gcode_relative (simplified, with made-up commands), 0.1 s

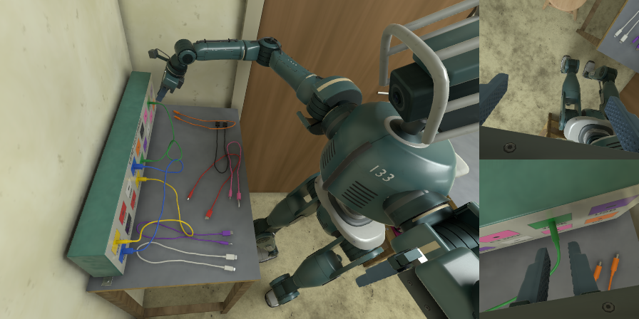R 505 -574 161, 45 -14 -88, -29 -96 1, 22. L 340 279 445, 0 0 -100, 0 -100 0, 110. Base. Camera 560 215 740, -33 -56 -76, -93 34 15

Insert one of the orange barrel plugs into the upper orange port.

T1 G91 G1 X-18.2 Y-3.3 Z-8.3 A0.0 B0.0 C-6.9 S21.8
